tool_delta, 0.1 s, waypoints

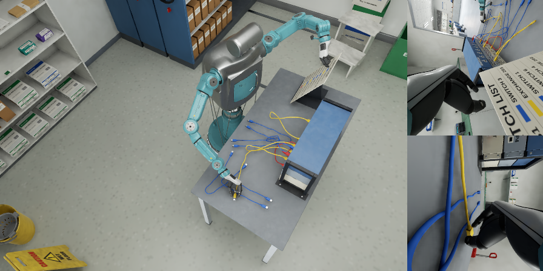R 48 1710 606, -5 68 -73, 96 -16 -22, 14, tips 15 26 124, 15 68 126, 6 44 74. L 660 1345 1305, 53 82 -23, 39 0 92, 14, tips 15 -26 124, 15 -67 126, 7 -44 74. Base. Camera 2526, -7 85 52, 100 9 0

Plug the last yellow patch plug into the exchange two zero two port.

R499500500500500500492t501505500i500493500m500500500 L499500500500500500499t500500500i501499500m500500500 B500500500
